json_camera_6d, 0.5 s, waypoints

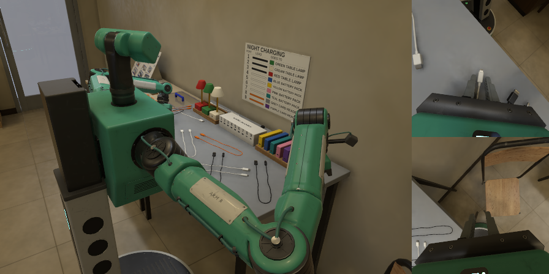R 320 142 845, 25 87 43, -2 45 -89, 25. L -268 -73 1711, -15 99 -5, -96 -13 23, 21. Base. Camera 723, 1 -89 -45
{"right": {"position": [0.320, 0.142, 0.845], "rotation": [0.969, -0.209, -0.133, -0.024, 0.454, -0.891], "gripper": 0.025}, "left": {"position": [-0.268, -0.073, 1.711], "rotation": [-0.223, -0.079, -0.972, -0.964, -0.132, 0.232], "gripper": 0.021}, "base": [0.000, 0.000, 0.000]}

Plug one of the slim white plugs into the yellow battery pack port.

{"right": {"position": [0.320, 0.142, 0.845], "rotation": [0.969, -0.209, -0.133, -0.024, 0.453, -0.891], "gripper": 0.025}, "left": {"position": [-0.267, -0.077, 1.710], "rotation": [-0.215, -0.076, -0.974, -0.966, -0.129, 0.224], "gripper": 0.000}, "base": [0.000, 0.000, 0.000]}
